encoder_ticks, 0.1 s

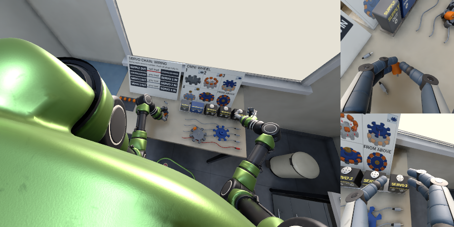R joints 9 7 91 51 -80 26, 657 -177 197, 82 21 -53, 41 -87 28, 43, tips 0 -30 145, 12 29 147, -12 29 147. L joints 30 -11 101 36 -109 8, 424 273 87, 54 -23 -81, -65 -72 -23, 8, tips 0 13 145, 12 -8 144, -12 -17 147. Torso joints 754. Base. Camera 86 32 939, 38 23 -90, 52 -85 0
2148,2127,3081,2629,1134,2343,43,0,-30,145,12,29,147,-12,29,147,2391,1924,3197,2458,809,2140,8,0,13,145,12,-8,144,-12,-17,147,754,0,0,2048

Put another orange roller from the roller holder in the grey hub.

2148,2127,3080,2630,1133,2342,43,0,-30,145,12,29,147,-12,29,147,2236,1966,3147,2500,797,2182,0,0,5,142,12,-8,144,-12,-6,143,754,0,0,2048
